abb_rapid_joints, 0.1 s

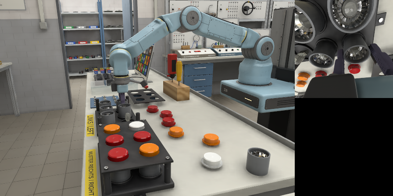R joints -4 66 5 56 -24 68 -10, 738 71 56, 1 -1 -100, 1 -100 1, 55. Torso joints 522. Base. Camera 831 951 335, -21 -94 -28, -97 23 -3
MoveAbsJ [-4.1,65.6,4.7,56.3,-24.2,68.0,-10.3], vmax, fine, tool0;
g_MoveTo 54.8;
Set_torso [522.3];
Set_base [0.0,0.0,0.0];

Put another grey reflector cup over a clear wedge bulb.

MoveAbsJ [-4.0,65.6,4.7,56.4,-24.1,68.0,-10.3], vmax, fine, tool0;
g_MoveTo 63.2;
Set_base [0.0,-0.2,0.0];
